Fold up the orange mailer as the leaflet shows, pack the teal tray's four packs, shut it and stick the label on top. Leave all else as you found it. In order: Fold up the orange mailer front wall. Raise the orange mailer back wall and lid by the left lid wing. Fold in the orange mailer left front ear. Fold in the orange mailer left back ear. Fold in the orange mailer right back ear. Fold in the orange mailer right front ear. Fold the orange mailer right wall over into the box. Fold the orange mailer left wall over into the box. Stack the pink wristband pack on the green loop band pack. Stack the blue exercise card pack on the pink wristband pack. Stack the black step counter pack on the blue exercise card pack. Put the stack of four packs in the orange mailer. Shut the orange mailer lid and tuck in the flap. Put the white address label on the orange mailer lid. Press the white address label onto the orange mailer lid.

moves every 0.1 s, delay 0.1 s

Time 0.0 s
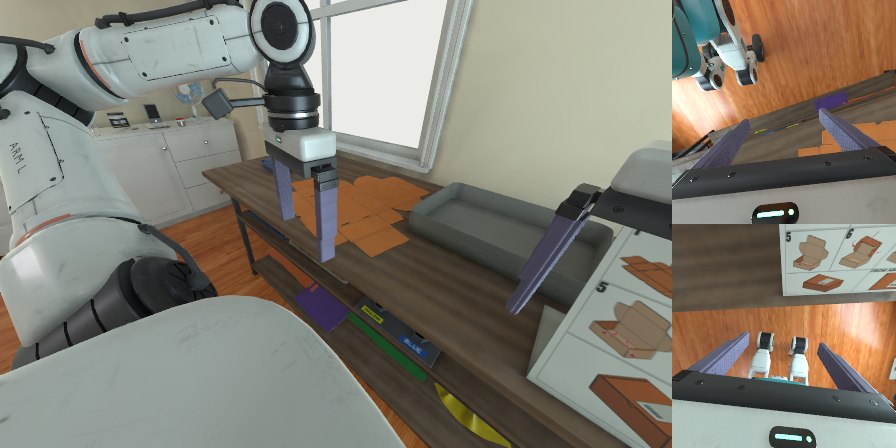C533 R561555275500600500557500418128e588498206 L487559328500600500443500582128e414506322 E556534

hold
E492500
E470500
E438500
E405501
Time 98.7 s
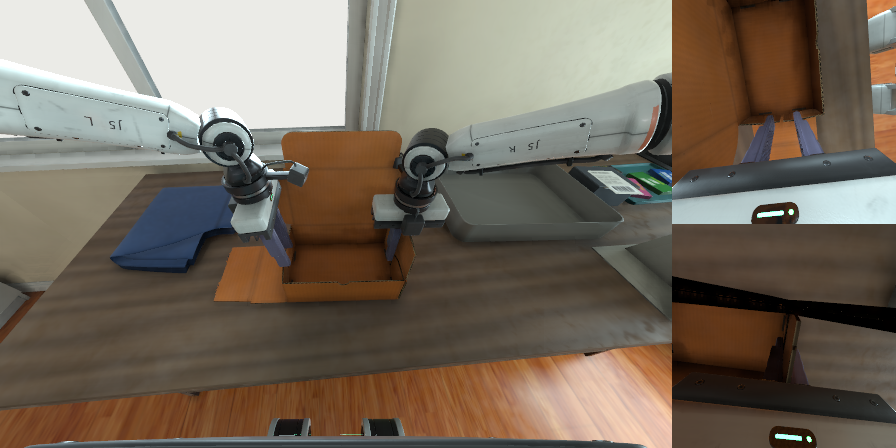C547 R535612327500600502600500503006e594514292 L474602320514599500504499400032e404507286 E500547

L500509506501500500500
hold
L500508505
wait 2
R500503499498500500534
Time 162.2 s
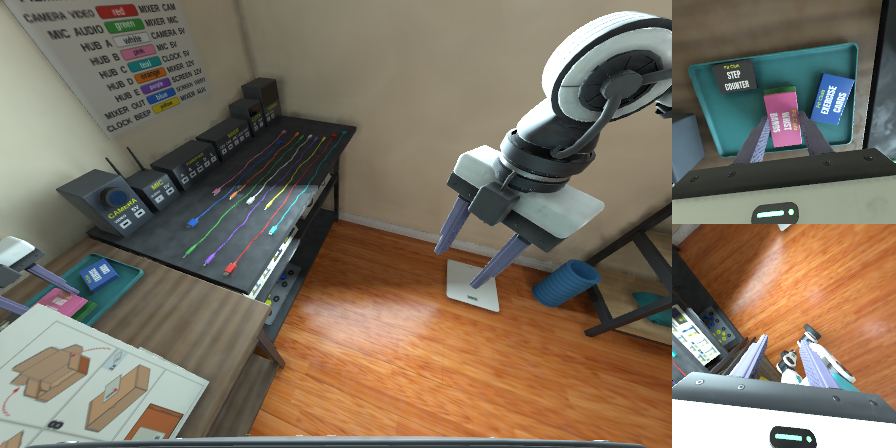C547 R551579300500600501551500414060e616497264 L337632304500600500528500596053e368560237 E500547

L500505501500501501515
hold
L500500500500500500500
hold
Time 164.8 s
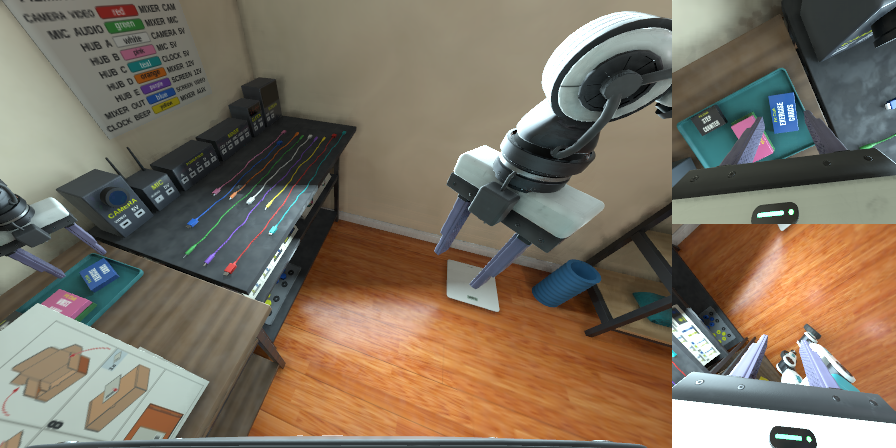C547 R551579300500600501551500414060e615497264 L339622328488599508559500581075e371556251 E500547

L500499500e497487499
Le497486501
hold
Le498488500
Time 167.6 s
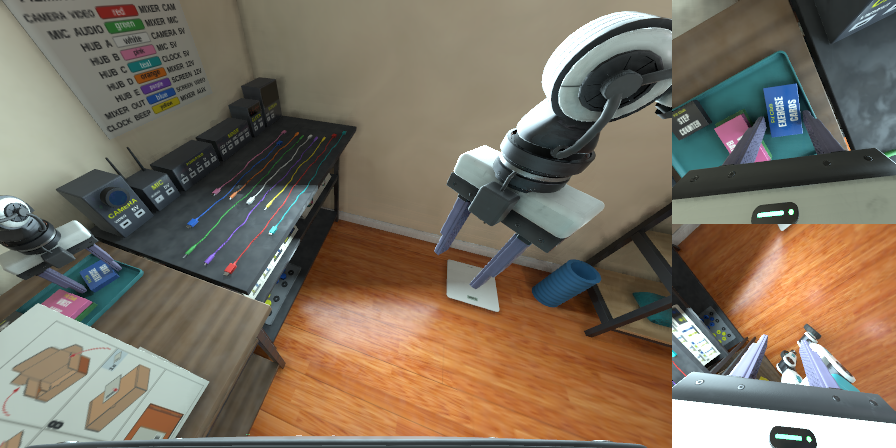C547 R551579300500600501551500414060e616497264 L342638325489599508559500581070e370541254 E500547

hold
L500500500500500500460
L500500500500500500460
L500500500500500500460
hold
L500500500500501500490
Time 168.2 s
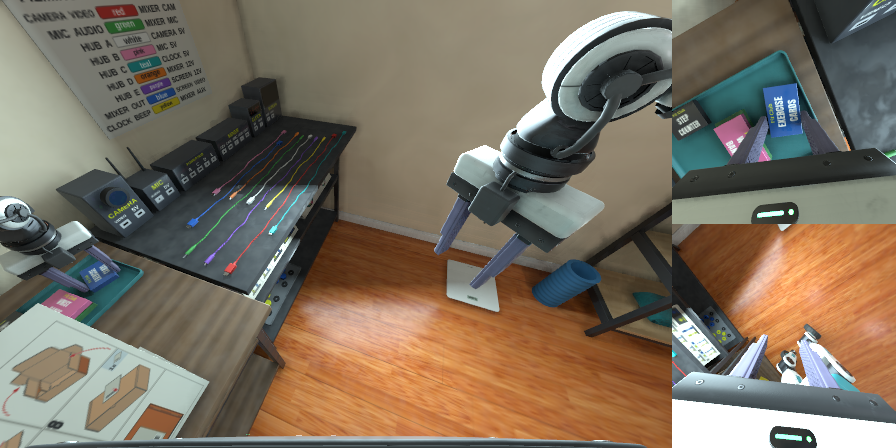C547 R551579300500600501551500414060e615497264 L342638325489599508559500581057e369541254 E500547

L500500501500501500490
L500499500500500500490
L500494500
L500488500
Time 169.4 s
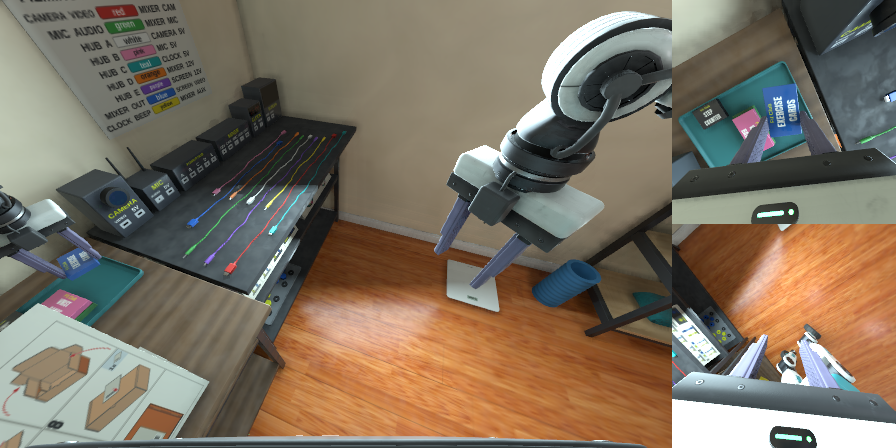C547 R551579300500600501551500414060e615497264 L342621325489599508559500580057e368536249 E500547

L500500498500499500500
L499501488500494500500
L498502476500489500500
L497503460500482500500
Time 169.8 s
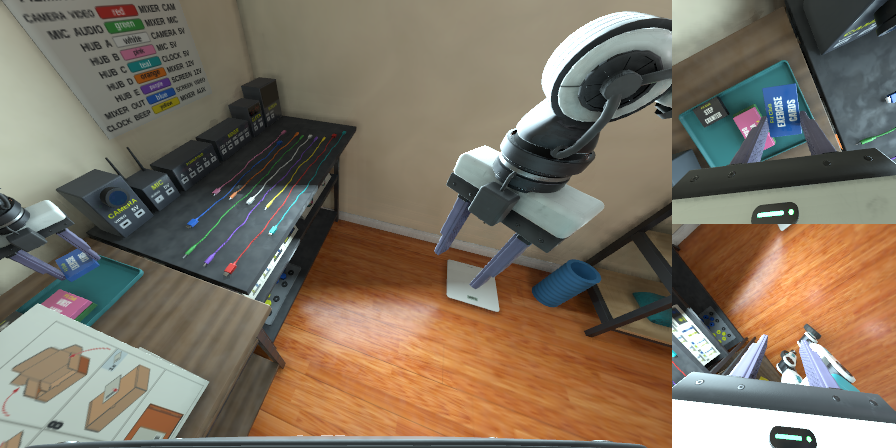C547 R551580300500600501551500414060e615497264 L342621323488599507556500583057e367536247 E500547

L497504451500478500500
L497510461500483499500
L498517478500490499500
L499518491
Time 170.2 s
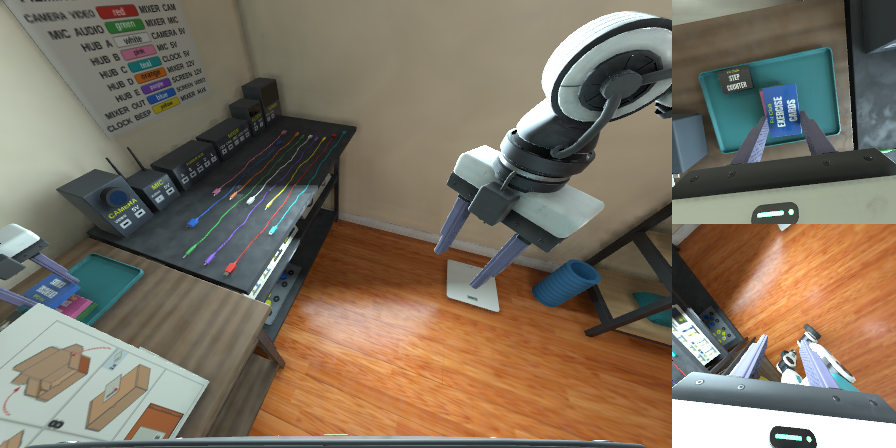C547 R551579300500600501551501414060e616497264 L341624306487599505532499595057e364538232 E500547

L500514498
L501509500
L500505500500500500513
hold
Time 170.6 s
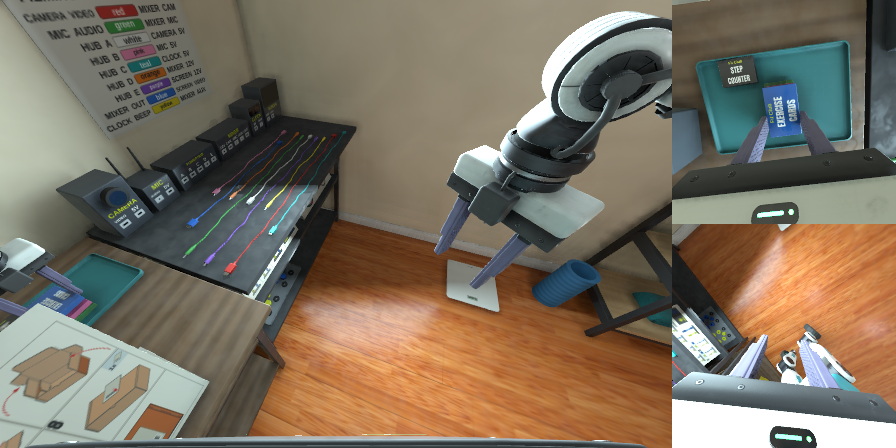C547 R551579300500600501551500414060e616497264 L341630303487599504529500596057e364539231 E500547

hold
L500500500
L500499500
L500494500
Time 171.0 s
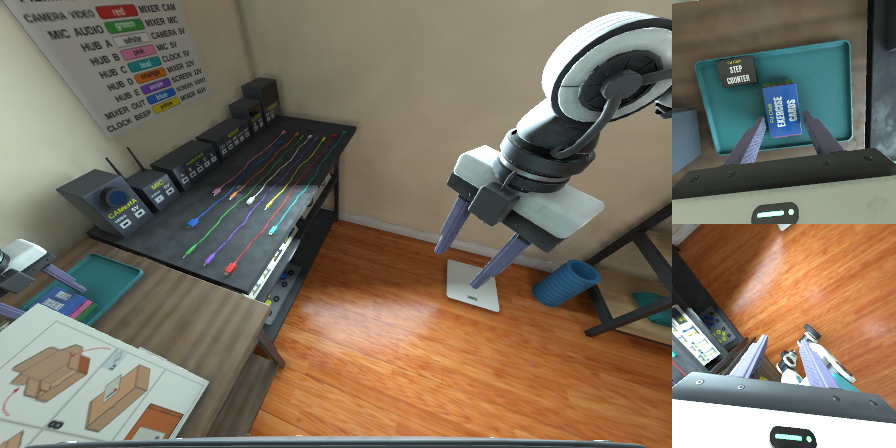C547 R551579300500600501551500414060e616497264 L340631303487599504529500596070e364539231 E500547

L498487500500500500503
L490479496
L478475492500500500507
L463482487
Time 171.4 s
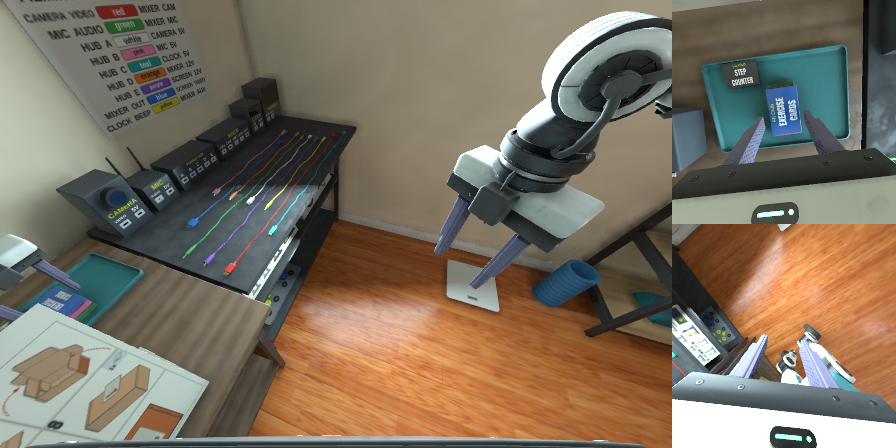C547 R551579300500600501551500414060e615497264 L339625303487599504529500596073e364539229 E500547

L453492483500500500507
L449498482
L453499483
L468503489
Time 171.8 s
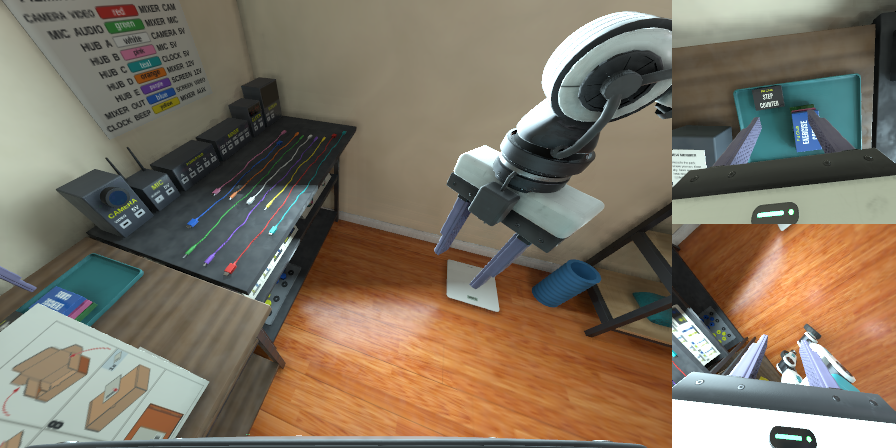C547 R551579300500600501551500414060e616497264 L320620296488599504529499596087e364538228 E500547

L484507495
L494506498
hold
L500501500
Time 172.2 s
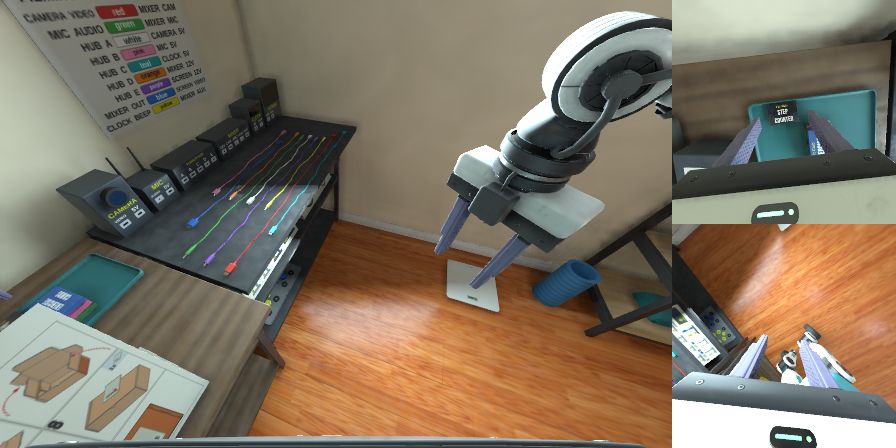C547 R551579300500600501551500414060e616497264 L311622293488599504529499596087e364538232 E500547

hold
L500502500500499501495
L499508499
L499515499
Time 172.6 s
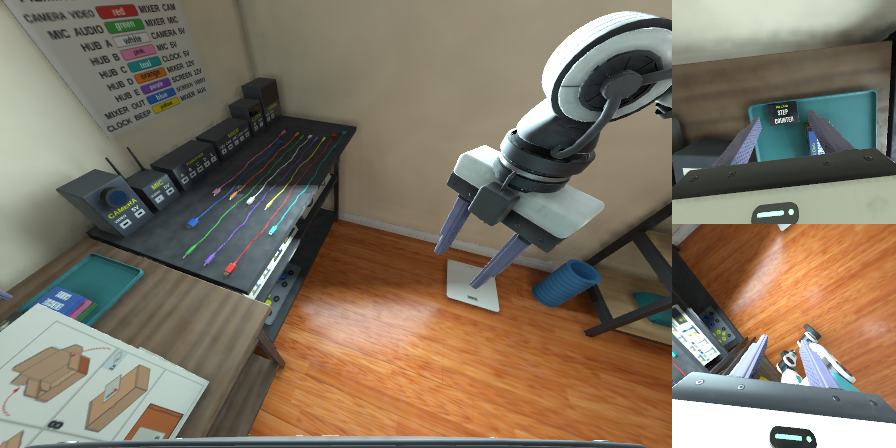C547 R551579300500600501551500414060e616497264 L311623293487599504528500596087e364538231 E500547

L499521500
L499525500
L500524501
L500519500
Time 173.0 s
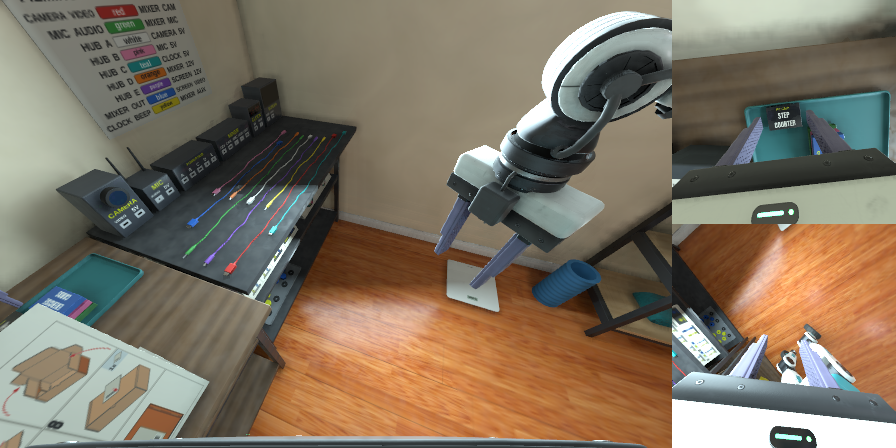C547 R551579300500600501551500414060e616497264 L311631292486599504528500596082e364540235 E500547

L500513500
L499507500
L500503500
hold
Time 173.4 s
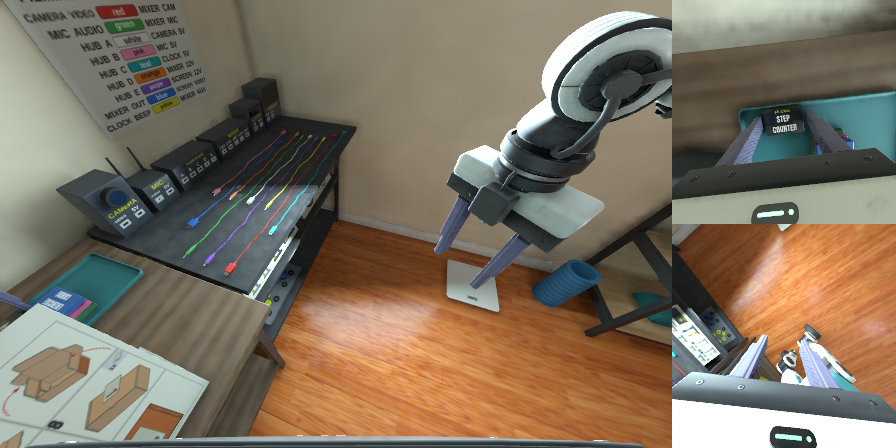C547 R551579300500600501551500414060e616497264 L310637293486599504528500596082e365541238 E500547

hold
L500500500499500500460
L500500501499500500460
L500500500500500500460
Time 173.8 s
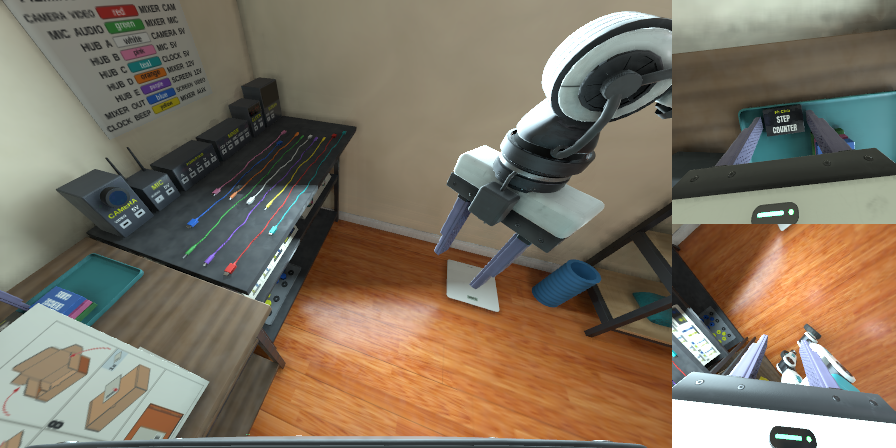C547 R551579300500600501551500414060e616497264 L310638293486599504528500596082e365541238 E500547

L500500499
L500500500500500500490
L500500501500500500490
L500499500500500500490
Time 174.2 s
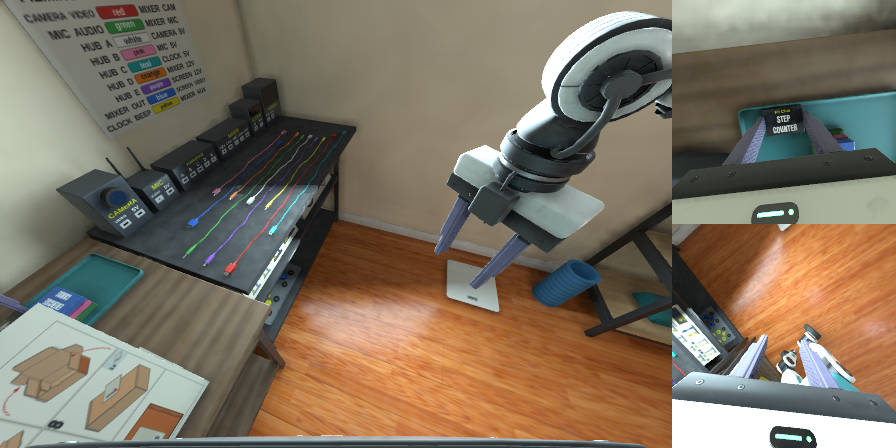C547 R551579300500600501551500414060e616497264 L311638293486599504528500596069e365541238 E500547

L500495500
L500488500
L501478500
L500470500
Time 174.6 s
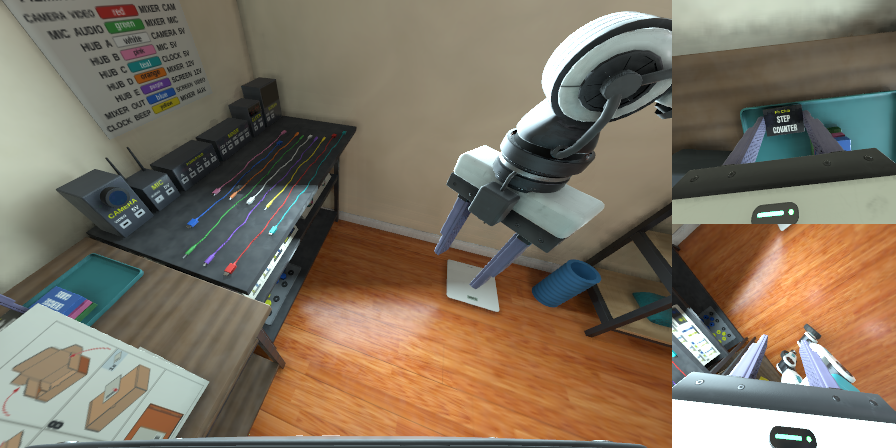C547 R551579300500600501551500414060e616497264 L311634293486599504528500596069e365540237 E500547

L500469499
L500473499
L500484500
hold
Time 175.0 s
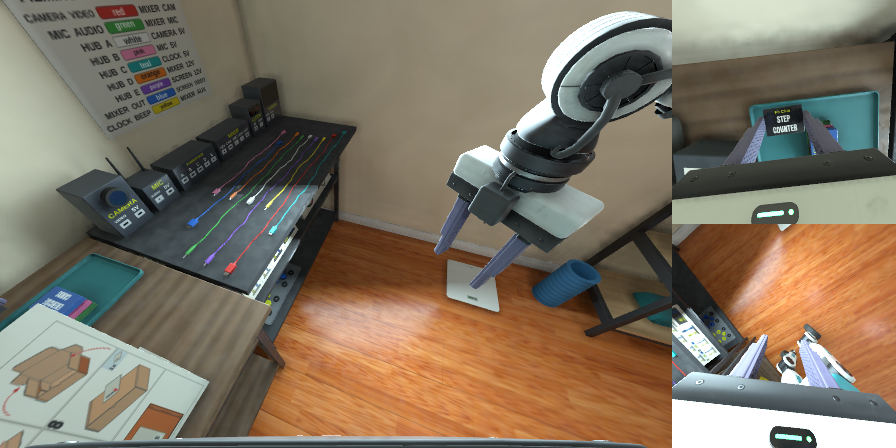C547 R551579300500600501551500414060e615497264 L310622292486599504528500596069e364539231 E500547

hold
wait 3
L501500501
hold
hold
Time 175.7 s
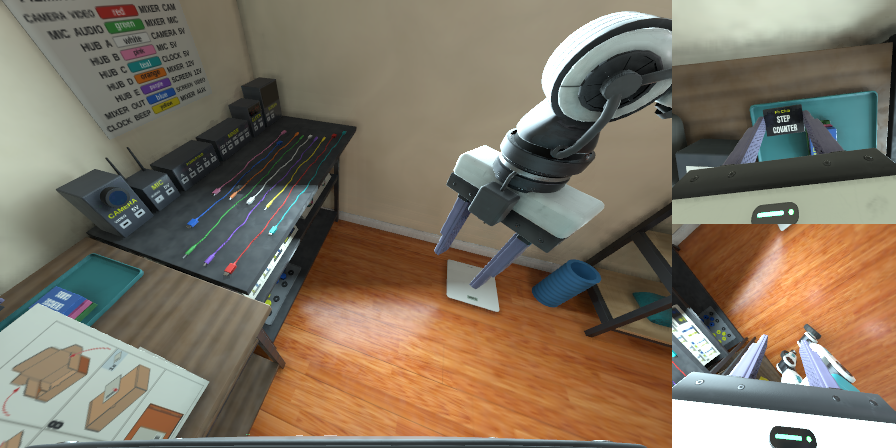C547 R551579300500600501551500414060e616497264 L311621292486599504528500596069e364538231 E500547

hold
L506500503500511500500
L514499507500524500500
L522499511500538500500
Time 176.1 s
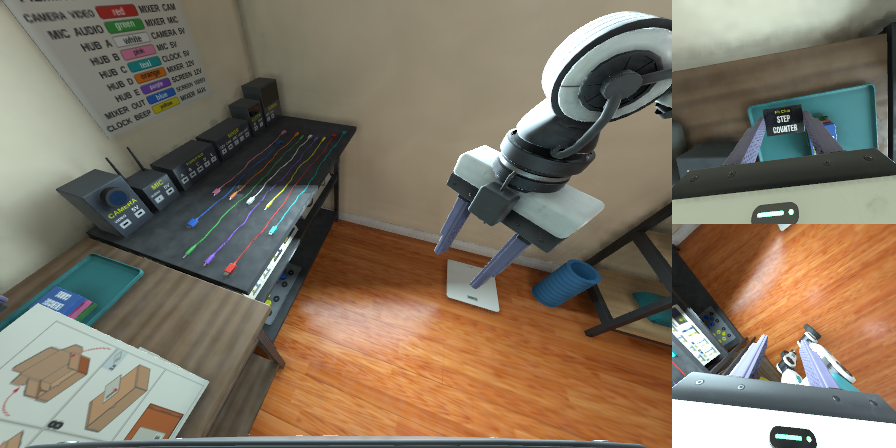C547 R551579300500600501551500414060e616497264 L313621293487599505539500592069e364539231 E500547

L528499514500548499500
L531499515500553499500
L531498515500554500500
L532498514500554500500
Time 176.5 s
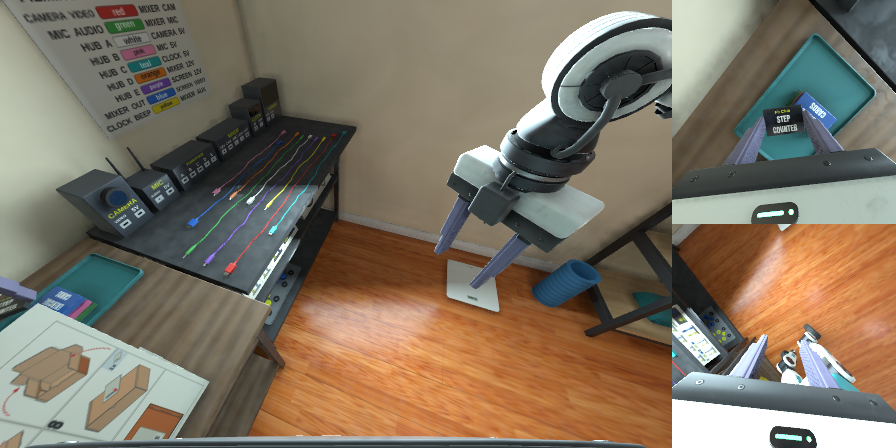C547 R551579300500600501551500414060e616497264 L325621300493599512590501543069e364539227 E500547

L531499513500551499500
L524506510500539499500
L515512506500526500500
L507514503500513500500
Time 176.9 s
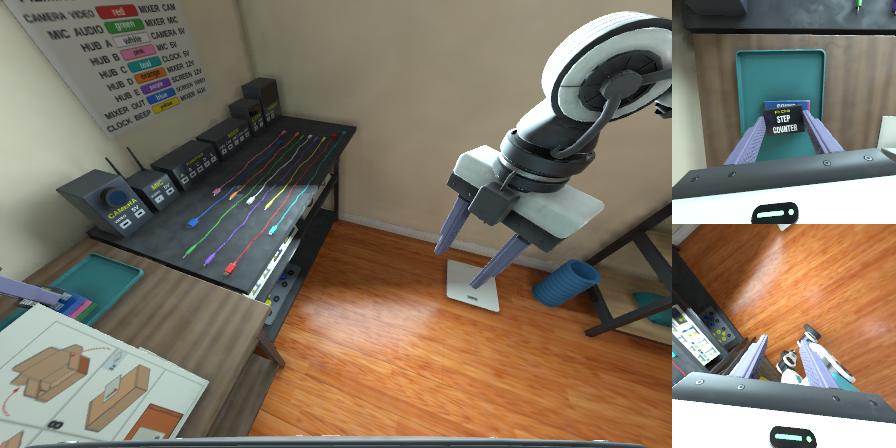C547 R551579300500600501551500414060e615497264 L336622304503599514598500479069e364538228 E500547

L502512501500504500500
L499509499
L499506500500500500512
hold
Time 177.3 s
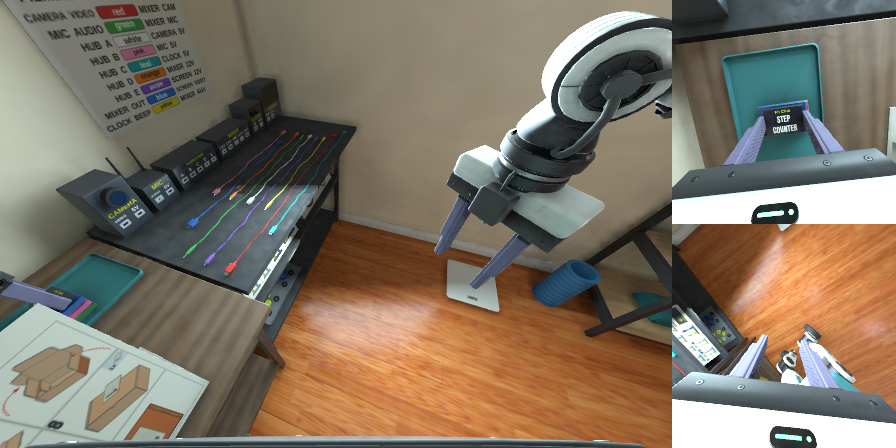C547 R551579300500600501551500414060e616497264 L337627305504599513596500471069e364539230 E500547

hold
hold
hold
hold
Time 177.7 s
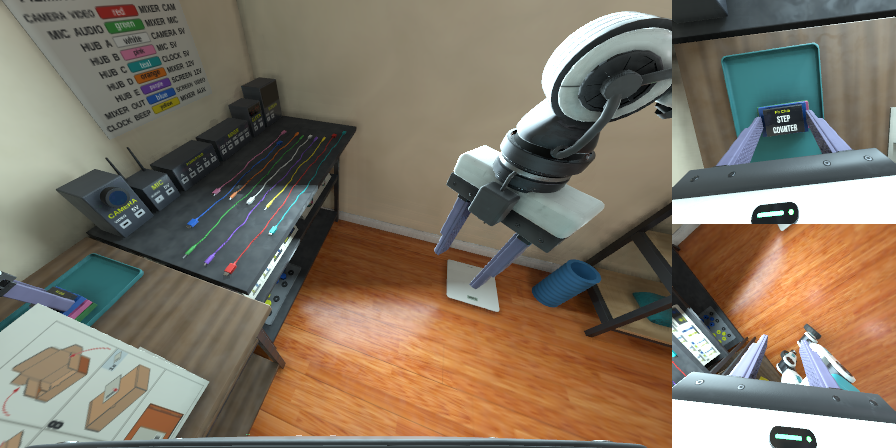C547 R551579300500600501551500414060e616497264 L337627305504599513596500471081e364539230 E500547

L500499500
L500494500
L501488500500502500500
L501481500499516501500
L500479500498531503500
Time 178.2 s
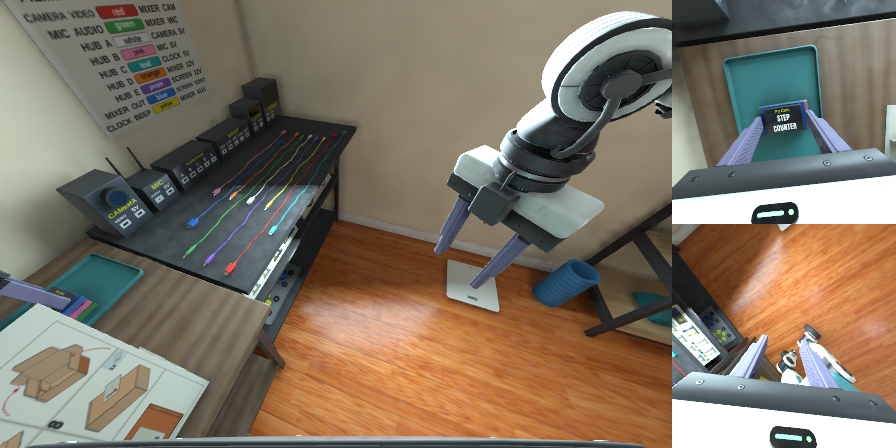C547 R551579300500600501551500414060e616497264 L337624305504599513595500467081e364539230 E500547

L500486500498535503500
L501495500498534503500
L501500499498536503500
Re499500500 L500501499498539503500e501496509
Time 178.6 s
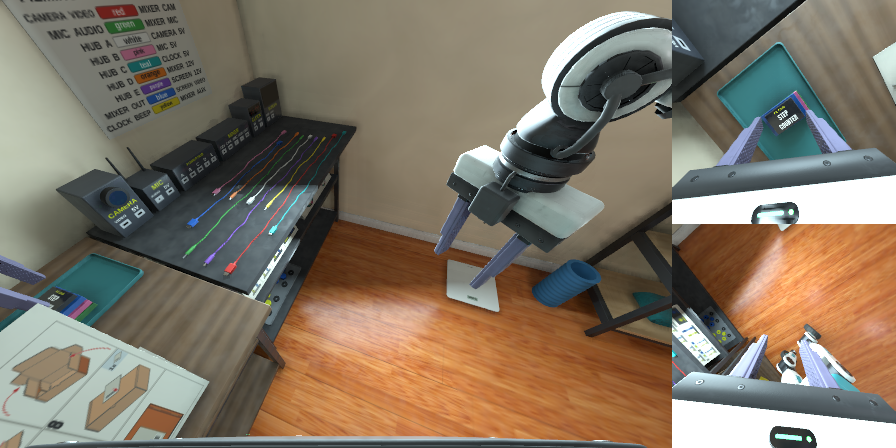C547 R551579300500600501551500414060e616497264 L337619305505600508566503425081e364538232 E500547

L499501500498539504500
L499499501498540504500
L500500499498535503500
L500501499498530502500
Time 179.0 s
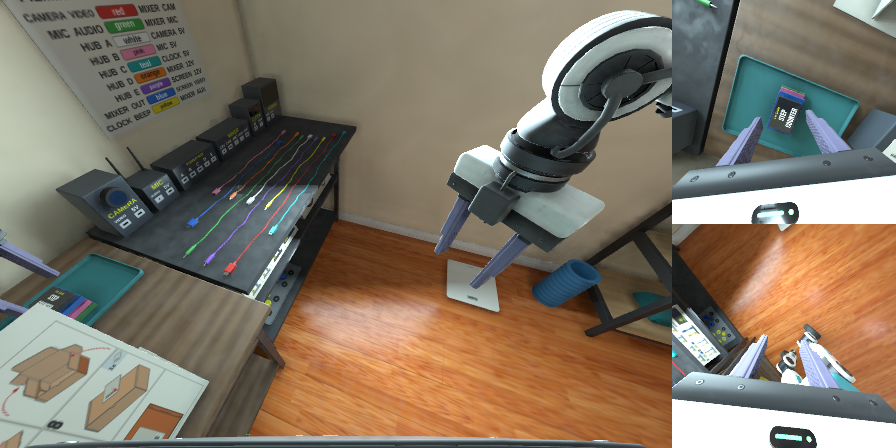C547 R551579300500600501551500414060e615497264 L337619305503600503514502401081e364537235 E500547

L500503500498529502500
L499505501499527503500
L499504500500517502500
hold
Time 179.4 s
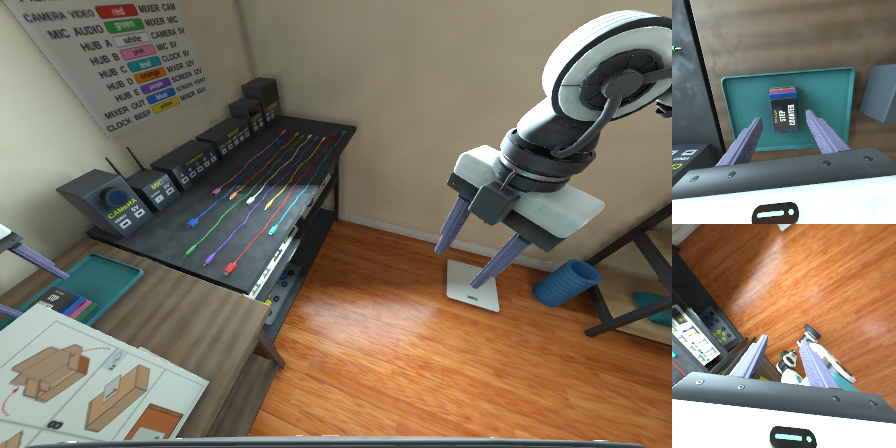C547 R551579300500600501551500414060e615497264 L337620305500600500473500404081e365537237 E500547

hold
hold
L500508499500500500500
L499517498500500500497
